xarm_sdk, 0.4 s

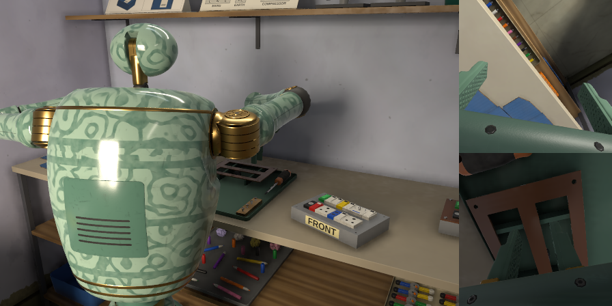R 636 -223 88, -1 0 -100, -94 35 1, 35. L 438 351 125, -1 0 -100, -37 93 0, 110. Base. Camera -817 -398 595, 93 18 -31, 18 -98 -2
right.set_servo_cartesian([635.7, -223.0, 88.2, 179.5, -0.1, -110.5])
right.set_gripper_position(270)
left.set_servo_cartesian([437.9, 351.2, 125.4, 180.0, -0.3, -158.2])
left.set_gripper_position(850)
base.move(0.0, 0.0, 0.0)

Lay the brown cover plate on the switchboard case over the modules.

right.set_servo_cartesian([646.7, -213.5, 69.4, 180.0, 0.1, -110.1])
left.set_servo_cartesian([437.7, 351.0, 125.5, 180.0, -0.4, -158.2])
base.move(0.0, 0.1, 0.0)
